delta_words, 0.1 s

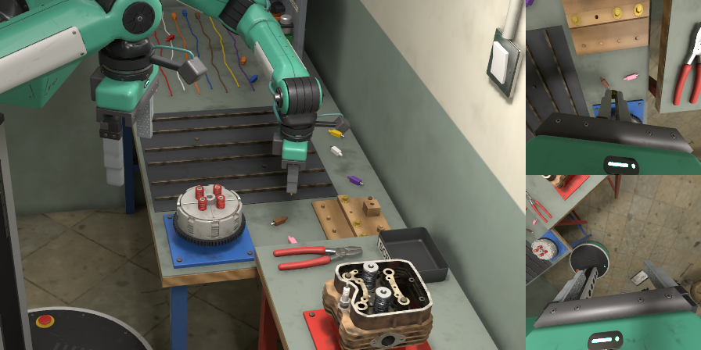R -141 636 978, 0 100 0, -20 0 -98, 110. L 116 1023 1475, 1 100 -1, -9 -1 -100, 9. Base. Camera 1138, 3 56 83, 100 -5 0

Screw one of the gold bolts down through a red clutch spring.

R right 0 tipaway 0 L left 30 up 12 near 11 ccw 10 tipleft 1 close 9 B500500500
